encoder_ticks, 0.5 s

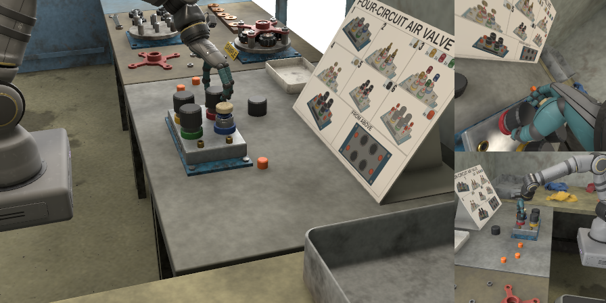R joints -23 21 -7 93 -38 67 100, 514 35 102, 0 0 -100, 38 -92 0, 54, tips 13 5 105, 20 72 105, 5 72 105. Torso joints 510. Base. Camera 253 -1029 562, 22 84 -49, 96 -27 -2
1788,2285,1973,3111,1619,2807,3184,54,13,5,105,20,72,105,5,72,105,510,0,0,2048

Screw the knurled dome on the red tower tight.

1981,2114,2043,3337,1866,2335,2319,53,13,6,105,20,72,105,6,72,105,510,0,0,2048
